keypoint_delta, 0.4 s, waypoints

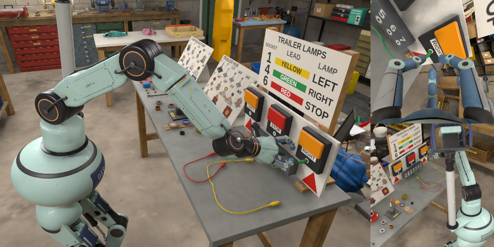R 350 541 733, 87 38 31, 47 -49 -74, 31, tips 0 -23 146, 20 12 146, -20 12 147. Base. Camera 1545, 0 50 87, 100 -1 0

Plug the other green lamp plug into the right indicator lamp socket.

R465550545478537490493523499t500499500i501501500m499501500 B500500500
